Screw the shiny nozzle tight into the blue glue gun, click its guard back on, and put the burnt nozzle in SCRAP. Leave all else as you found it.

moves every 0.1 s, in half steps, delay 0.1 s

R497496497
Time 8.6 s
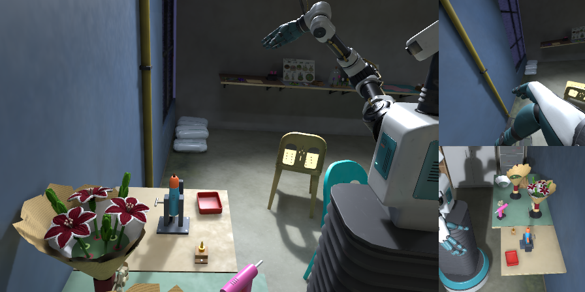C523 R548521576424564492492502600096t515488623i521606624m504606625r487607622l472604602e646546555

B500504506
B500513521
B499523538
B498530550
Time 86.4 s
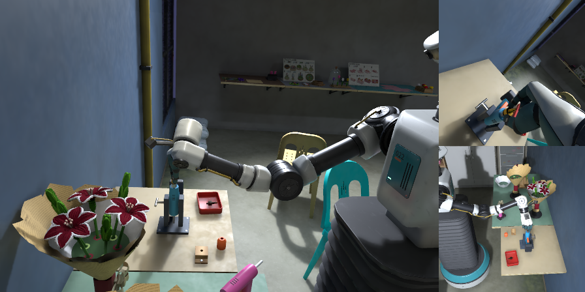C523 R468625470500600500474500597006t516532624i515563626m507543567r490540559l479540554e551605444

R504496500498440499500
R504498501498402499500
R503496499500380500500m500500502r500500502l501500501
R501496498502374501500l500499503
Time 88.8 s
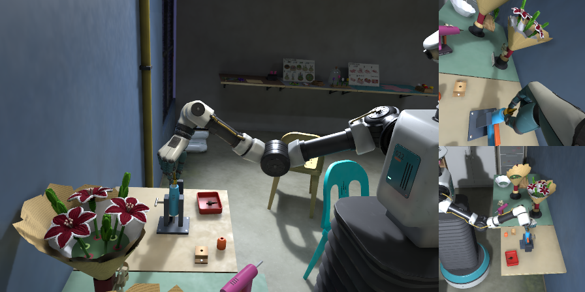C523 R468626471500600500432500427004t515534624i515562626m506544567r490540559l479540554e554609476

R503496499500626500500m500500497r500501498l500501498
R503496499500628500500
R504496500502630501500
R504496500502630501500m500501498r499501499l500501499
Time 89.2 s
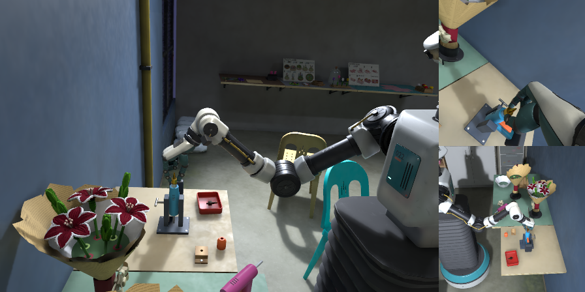C523 R468626471500600499400500503004t516533624i515562626m507544564r491541557l479541552e559619462

R504496500503630499500
R504496500503628499500
R504496500503628499500t500516494r500502499
R505496498503618499500t500509497i502489497r500501500
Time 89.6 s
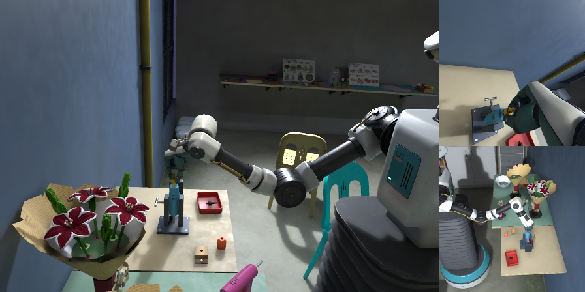C523 R468626471500600499438501578005t517533624i515561626m507545563r490542556l478542551e556613448

R505496498503594499500t500501500i500499500r500499500
Rt500499500i500502500
R504496500500490500500t500497500i499504500
R503496499500436500500t499497500i499505500
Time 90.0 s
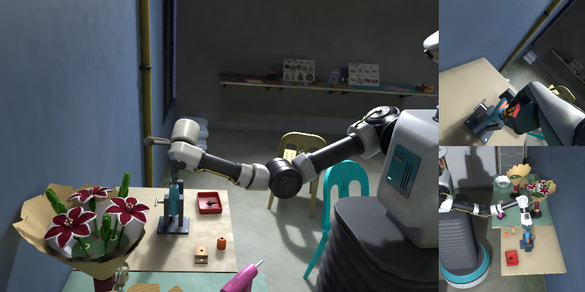C523 R469626471500600500470500595009t517530624i515563626m507545563r490541556l478542551e552606445

R503498499500398500500t500497500
R503496499500380500500t500499500m500500502r500500502l500499501
R503496499500374500500t499500500i500500499m500499505r500499506l501498503
R501496498502372501500t499500500m500497506r500500504l501498505
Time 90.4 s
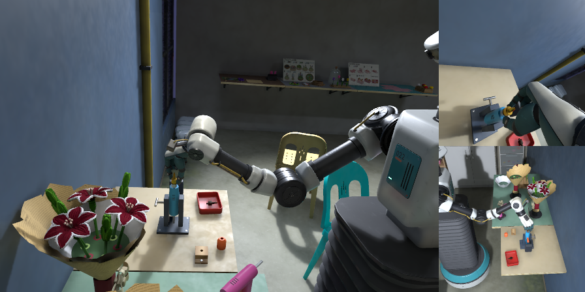C523 R469626471501600500413501550013t516528624i515567626m507545565r490541559l478540553e558617453

R501496498499372502500m500500505r500500503
R501494498499372502500i500499500m500501504r500500502
R503494497497370501500m500501504l500500502
R503494497498374499500m500500502r500500502
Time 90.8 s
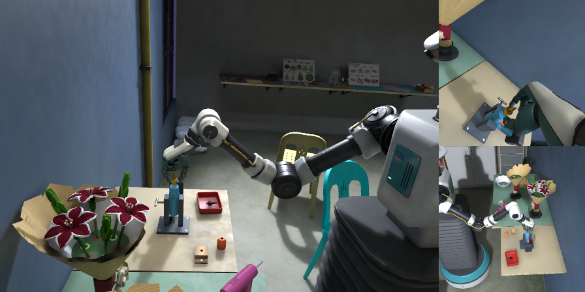C523 R469626471500600501406500466012t516528624i515567625m507544571r490540562l479539557e558616470

R503496499498380499500m499500502r500500502l500500502
R501494498498390499500t500505500i501494500m499500503r500500503l500500502
R501494496497408501500
R503494497497436501500t499505500i500494500
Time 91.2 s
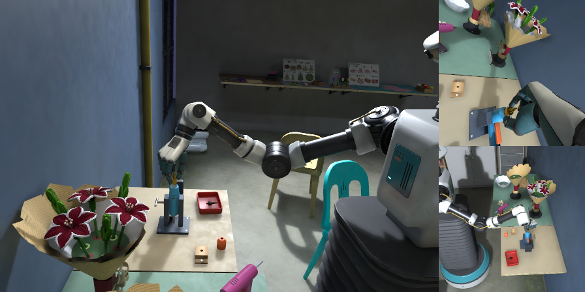C523 R468626471500600501454500411007t516531624i515564626m506544574r490540565l478539559e550601476

R505494498500494500500t499502500i500500499
R504496500500548500500t500506498i501492498m500500499
R504496500500590500500t501513495i502486495m500500497r500500497l501500497
R504496500500612500500t502517494i503481494
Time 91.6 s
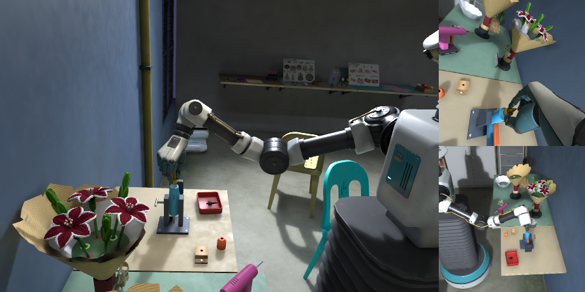C523 R468626471500600500437500422005t515533624i515563626m506544574r490540565l479539559e553607476

R503496497500624500500t502515495i503481493m500500497r500500497
R503496499500626500500m500500497r500500497l501501498
R503496499502628501500m500500497l501501498
R503496499502628501500i503482494m500500497r500500497l500500498
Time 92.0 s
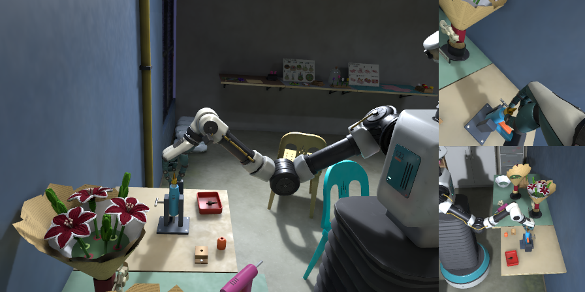C523 R468626471500600499400500495004t515534624i515562625m506544570r490540561l479540555e559619464

R503496499502628501500m500500497r500500497l500500498
R503496499503628499500
R503496499503628499500m500500497r500501497l500501498
R504494500503624499500t501512496i502487496r500501499
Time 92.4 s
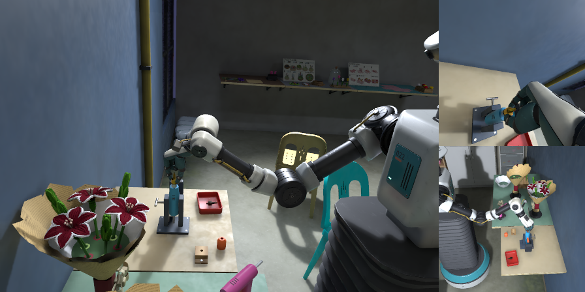C523 R468626470500600499431501573005t516533624i515562625m506545567r490541558l479540553e556614448

R504494500502604501500t500504499i500496499m500500501r500500501l501500500
R504494500502572501500t500499500i500501500l500499501
R504494500502512501500t500497500i500504500
R504496500500456500500i500504500
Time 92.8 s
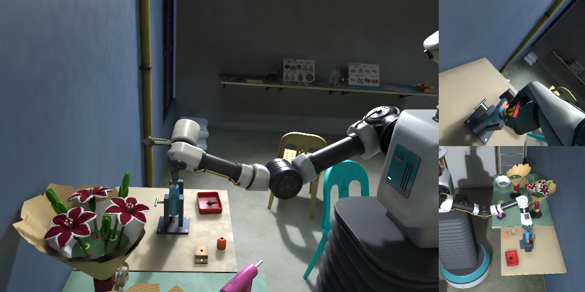C523 R469626471500600500473500596008t515531624i516563626m506545568r490540559l479540553e551605444

R503498499498410499500t500498500
R503498499500386500500m500500501r500500501l500500501
R503496499500374500500m500499503r500500503l500500502
R503496499499372502500t500499500m500498504r500500504
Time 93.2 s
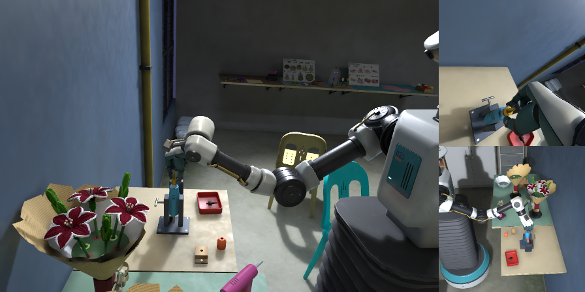C523 R469626471501600500418501557011t515529624i515566626m506544569r490540560l478540554e558617451

R501494498499372502500m500499504r500500504l500500502
R501494498499372502500
R501494498499372502500m500500502r500500502l500500502
R503494499497372501500m500501502r500500502
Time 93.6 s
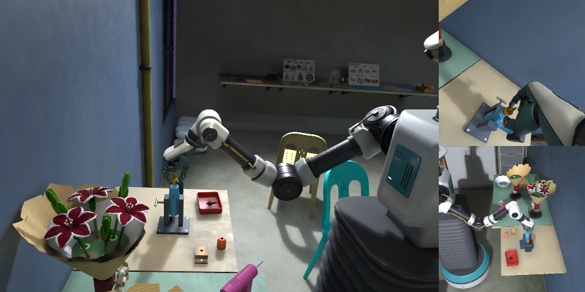C523 R469626471500600501403500474011t515528624i515566626m506543573r490540564l478540556e559617468

R503496497498378499500l501500502
R503494499498384499500t500502500i500497500l501500503
R501494496498400499500t500504500i500494500
R503494499497420501500t500504500i500494500
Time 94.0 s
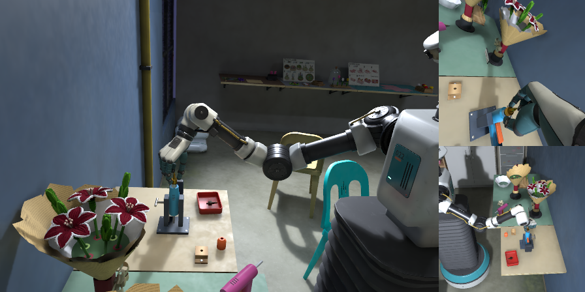C523 R468626471500600501449501414009t515530624i515565626m506544574r490540566l479539560e551603476

R505494498497450501500t500504500i500499499
R505494498499476502500t500504500i500500499
Rt500504499i501492498l500500499
Rt500509497i502484496m500500497r500500497l500500497
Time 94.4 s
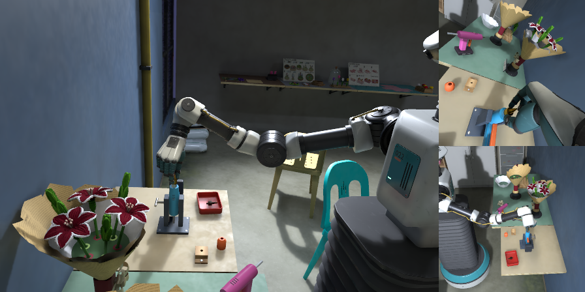C523 R469626471500600500470500405006t516533625i515564626m506544574r490540566l479539560e547595475

R503496499t501515494i503479493
R502496501501510498500t501511496i503485495m500500497l501500497
R504496501501538498500t501513496i503485495m500500497r500500497l501501498
R504496501502568501500t501515495i503484494m500500497l501501498
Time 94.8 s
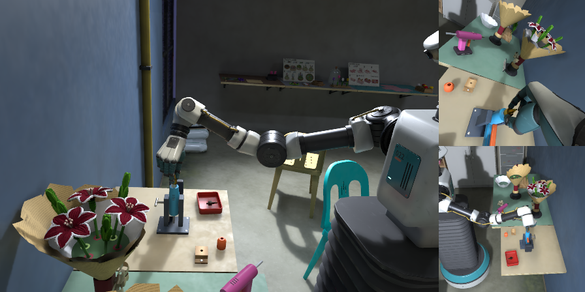C523 R468626470501600500462500408005t515532624i516561626m506544571r491540562l479540556e549598475

R504496501502596501500t501516495i502482494m500500497r499500497l500500498
R504496500500614500500t502516495m500500497r499500497l500500498
R504496500500626500500m500500497l500500498
R504496501502628501500m500500497r500501497l500500498
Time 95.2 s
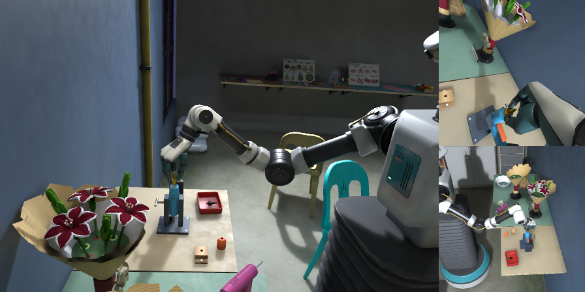C523 R469626470501600500411500455004t516534624i515562626m506544567r490540559l479540554e558615472

R502496501502630501500
R504496500502630501500t501515495m500500497l500501498
R504498500502628501500
R504498500503628499500m500501498r500501499
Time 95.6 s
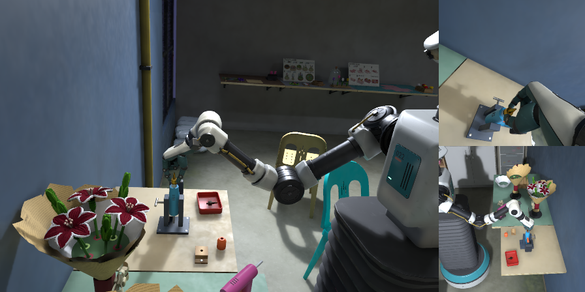C523 R468626470500600499408500539004t516533624i515561626m507544564r490541557l478541551e559618455

R504496500503628499500
R504496500503622499500t500511497i502487496
R504496500503600499500t500503499i501496499m500499500
R506496500503566499500t500499500i500502500r500499501
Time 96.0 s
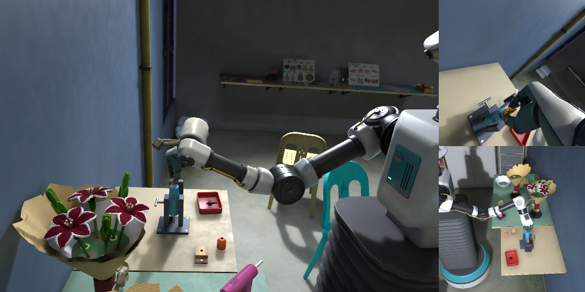C523 R468626471500600500464500593006t517532624i515561626m507545563r490542556l478541551e552607445

R506496500500508500500t500497500i499504500
R504496500500452500500t500497500i499505500
R503498499500406500500
R503498499500384500500m500500502r500500501l500500501
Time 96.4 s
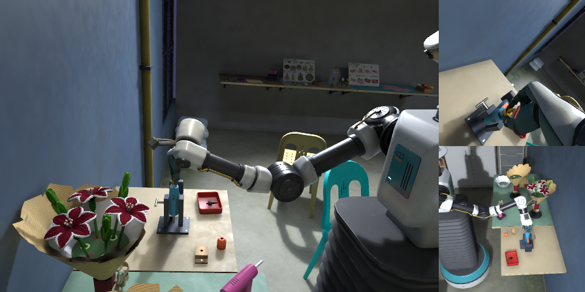C523 R469626471500600500447500585011t517529624i515566626m507544563r490541557l478541551e555611446

R503496499500374500500t499500500r500499503l500499504
R501494498500372500500t499500500m500499506r500499506l500499503
R501494498499370502500i500499500r500500504l501498505
R501496498499372502500m500498505r500500503
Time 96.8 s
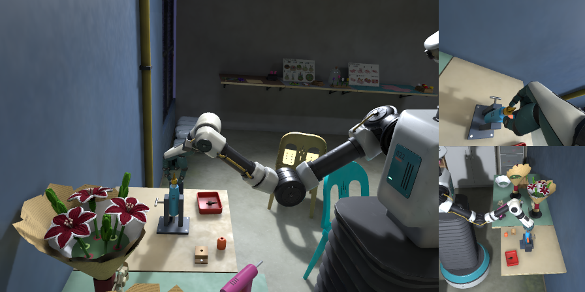C523 R469626471501600500401501515012t516528624i515567626m507543568r490540562l478540555e559619459

R503496499499372502500m499500506r500500502l501499504
R503494497498374499500i500499499r500500502l500500502
R503494497498378499500r500500502l500500502
R501494498498386499500t499504500i500494500r500500502
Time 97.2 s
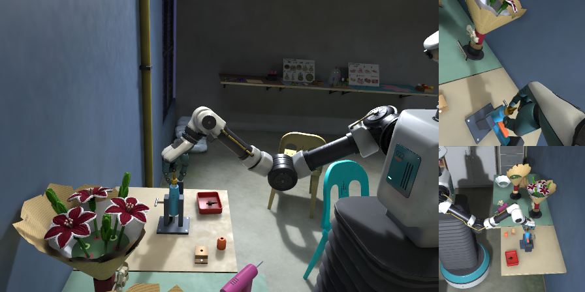C523 R469626471500600501424501435011t516528624i515566625m506543573r490540564l479539559e555611474

R501494498497404501500t499505500i500495500m500501501
R503494499497424501500t500505500i501495500
R505494498498476499500t500505500i500499499
R505494498500532500500t500504498i501493498
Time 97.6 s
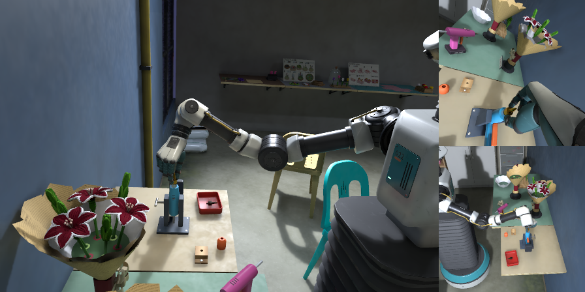C523 R468626471500600500463500407006t515532625i515563626m506544574r490540566l479539560e548598475

R504496500500580500500t501510496i502487496m500500497r500501498l500501498
R505496498500606500500t502516494i503481494r500500497l501500497
R503496497500620500500i503481494m500500497l501500497
R503496497500628500500m500500497r500500497l501500497
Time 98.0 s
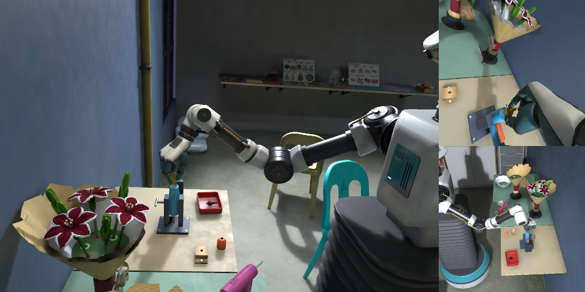C523 R468626471500600500415500448004t514534624i516562626m506544572r491540563l479539557e557614473

R503496499502630501500m500500497r500500497
R503496499502630501500t503515495m500500497l500500498
R503496499502630501500m500500497r500500497l500500498
R504496500503628499500
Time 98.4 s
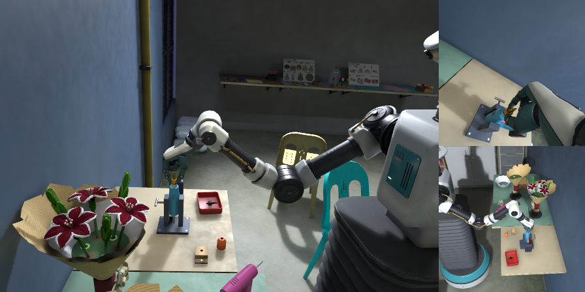C523 R468626471500600499405500531004t515533624i516562626m506544568r491540560l479539554e559619457

R503496499503628499500m500500497r499501497l500501498
R503496497503626499500t501514495i502484494
R503494497503610499500t500507498i501493498m500500499r500500499
R505494498503586499500t499500500i500501500m500500502r501499501l500499501
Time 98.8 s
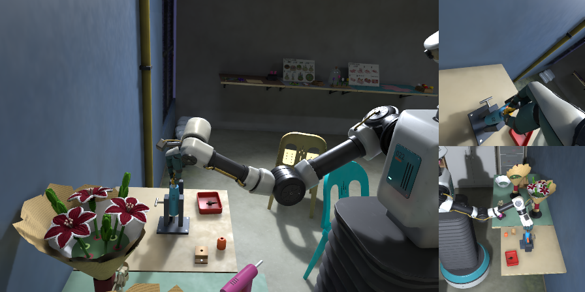C523 R468626471500600500459500591005t516533624i515561625m506544565r490540557l479540552e553609445

R504494500502530501500t500498500i500503500m500500502
R503496499500472500500t500497500i500504500
R503496499500422500500
R503496499500392500500
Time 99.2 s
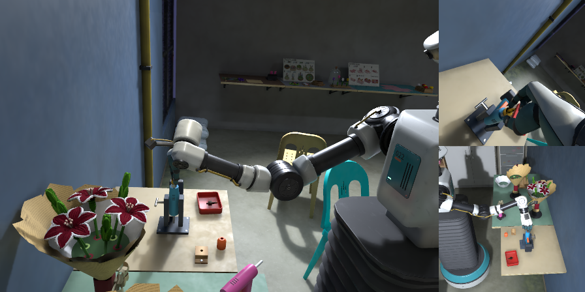C523 R469626471500600500453500588010t516529624i516565626m506544567r491539559l479539553e554610446

R503496499499378502500m500500502r499500503l501500502
R502496501499372502500t499499500i499500500l500500503
R501496498500370500500m500500502
R501496498500370500500m500500502r500500502
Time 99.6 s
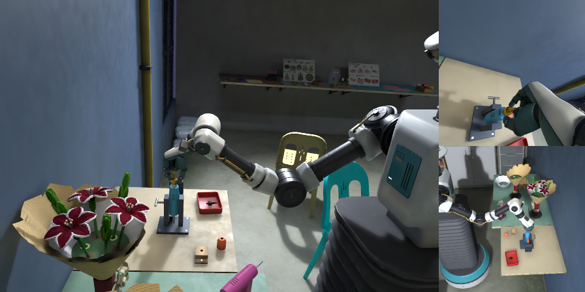C523 R469626471501600500403500524011t515529624i515566626m506544569r490539561l478539556e559619458

R501496496499372502500m500500502r500500502l500500502
R503494497497372501500m500500502r500500502
R503494497498376499500m500500502r500500502
R503494499498382499500m500500502r500500502l501500502
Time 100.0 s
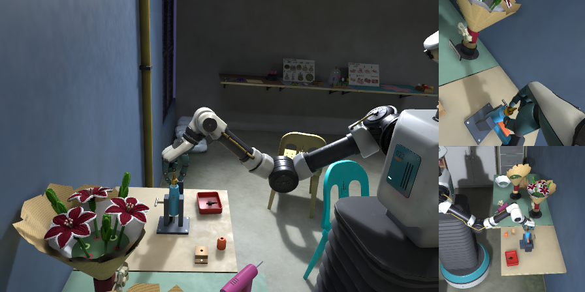C523 R469626471500600501418501442011t515528624i515566626m506544571r490539564l478539558e556613473

R503494499497394501500t500504500i501494500m500500503r500501502
R503494499497414501500
R503494497498440499500t500504500i501493500
R505494498500468500500t500504500i500499499
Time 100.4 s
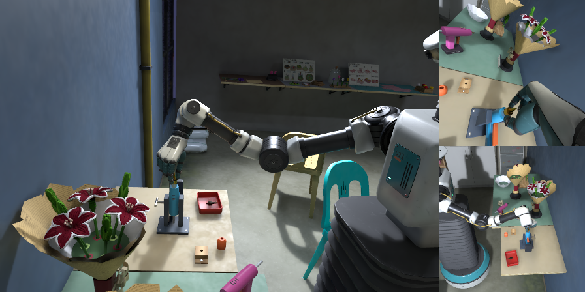C523 R468626471500600500465500406007t515532624i516563626m506544574r490540566l479539559e548597475

Rt500501500i500495499
R504496500t500508498i501489497m500500499r500500499l500500499
Rt502513495i503482494m500500497r500500497l500500497
R503496499500504500500t502516494i504479492
